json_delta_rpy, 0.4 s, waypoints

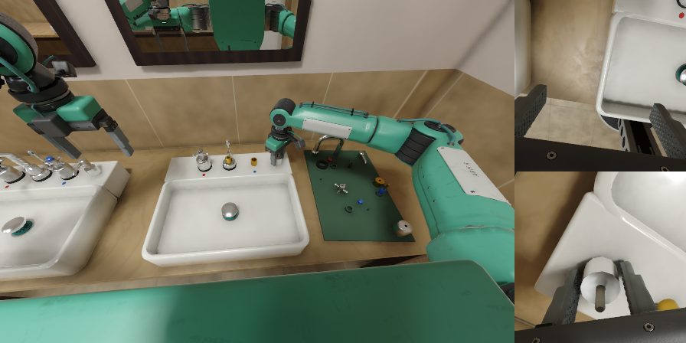R 607 -125 120, 0 -1 -100, -68 73 0, 43. L 446 333 351, 0 0 -100, 0 -100 0, 110. Base. Camera 132 -5 628, 63 -5 -77, -8 -100 0

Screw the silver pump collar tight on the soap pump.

{"right": {"position": {"x": 0.1, "y": 0.5, "z": 0.2}, "rotation": {"roll": -0.1, "pitch": 0.0, "yaw": 0.1}, "grip": 0.29}, "left": {"position": {"x": 0.1, "y": 0.1, "z": -0.2}, "rotation": {"roll": 0.1, "pitch": 0.0, "yaw": 0.0}}, "base": {"forward": 0.1, "left": 0.1, "turn_left": 0.0}}
